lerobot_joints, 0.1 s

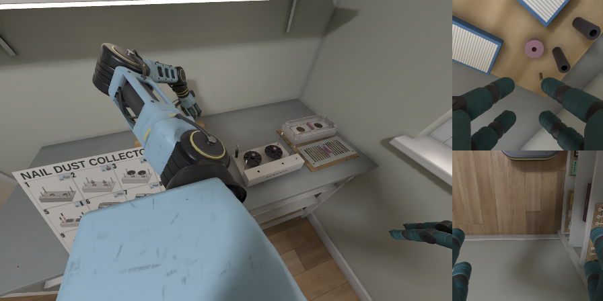R joints 108 22 -87 99 108 -97 -12, 411 -21 275, 0 0 -100, 0 100 0, 112, tips 19 -66 131, 19 66 131, -19 66 131, -19 -66 131. L joints 57 124 -98 71 131 -54 -128, 113 761 101, 20 10 -98, -48 88 -1, 23, tips 19 20 131, 19 -20 131, -19 -19 131, -19 19 131. Torso joints 701. Base. Head 72 49. Camera 75 77 579, 20 63 -75, 95 -30 0
{"right_j1.pos": 107.9, "right_j2.pos": 22.0, "right_j3.pos": -87.2, "right_j4.pos": 98.8, "right_j5.pos": 107.9, "right_j6.pos": -96.6, "right_j7.pos": -11.8, "right_grip.pos": 100, "right_thumb_x.pos": 18.6, "right_thumb_y.pos": -65.8, "right_thumb_z.pos": 131.2, "right_index_x.pos": 18.6, "right_index_y.pos": 65.7, "right_index_z.pos": 131.2, "right_middle_x.pos": -18.6, "right_middle_y.pos": 65.7, "right_middle_z.pos": 131.2, "right_ring_x.pos": -18.6, "right_ring_y.pos": -65.7, "right_ring_z.pos": 131.2, "left_j1.pos": 56.9, "left_j2.pos": 123.9, "left_j3.pos": -98.4, "left_j4.pos": 70.5, "left_j5.pos": 131.5, "left_j6.pos": -53.9, "left_j7.pos": -128.4, "left_grip.pos": 21, "left_thumb_x.pos": 18.5, "left_thumb_y.pos": 19.9, "left_thumb_z.pos": 131.3, "left_index_x.pos": 18.6, "left_index_y.pos": -19.7, "left_index_z.pos": 130.8, "left_middle_x.pos": -18.6, "left_middle_y.pos": -19.3, "left_middle_z.pos": 131.1, "left_ring_x.pos": -18.6, "left_ring_y.pos": 19.3, "left_ring_z.pos": 131.0, "t1.pos": 701.1, "forward.pos": 0.0, "left.pos": 0.0, "turn_left.pos": 0.0, "pan.pos": 72.3, "tilt.pos": 48.8}

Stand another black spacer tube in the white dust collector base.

{"right_j1.pos": 107.8, "right_j2.pos": 22.0, "right_j3.pos": -87.2, "right_j4.pos": 98.7, "right_j5.pos": 108.0, "right_j6.pos": -96.6, "right_j7.pos": -11.8, "right_grip.pos": 100, "right_thumb_x.pos": 18.6, "right_thumb_y.pos": -65.8, "right_thumb_z.pos": 131.2, "right_index_x.pos": 18.6, "right_index_y.pos": 65.7, "right_index_z.pos": 131.2, "right_middle_x.pos": -18.6, "right_middle_y.pos": 65.7, "right_middle_z.pos": 131.2, "right_ring_x.pos": -18.6, "right_ring_y.pos": -65.7, "right_ring_z.pos": 131.2, "left_j1.pos": 61.6, "left_j2.pos": 119.2, "left_j3.pos": -104.6, "left_j4.pos": 58.9, "left_j5.pos": 134.3, "left_j6.pos": -55.6, "left_j7.pos": -131.9, "left_grip.pos": 21, "left_thumb_x.pos": 18.5, "left_thumb_y.pos": 19.1, "left_thumb_z.pos": 131.4, "left_index_x.pos": 18.6, "left_index_y.pos": -19.7, "left_index_z.pos": 130.2, "left_middle_x.pos": -18.6, "left_middle_y.pos": -20.0, "left_middle_z.pos": 131.0, "left_ring_x.pos": -18.6, "left_ring_y.pos": 20.1, "left_ring_z.pos": 131.0, "t1.pos": 701.1, "forward.pos": 0.1, "left.pos": 0.0, "turn_left.pos": 0.0, "pan.pos": 72.3, "tilt.pos": 48.8}
